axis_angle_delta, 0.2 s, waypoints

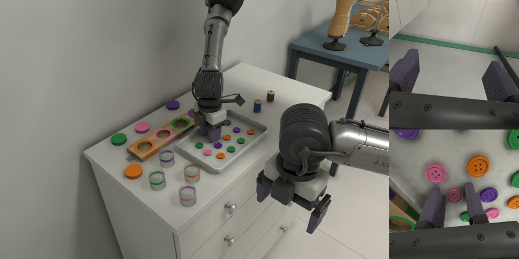R 264 -377 18, 0 0 -100, 21 98 0, 32. L 448 -15 142, 0 0 -100, 0 100 0, 94. Base. Camera 823 136 618, -55 -57 -61, -69 72 -5

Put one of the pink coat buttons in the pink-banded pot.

right position: 0.0 0.0 0.0; gripper: 2.2
left position: 0.0 0.0 0.0
base: 0.0 0.0 0.0
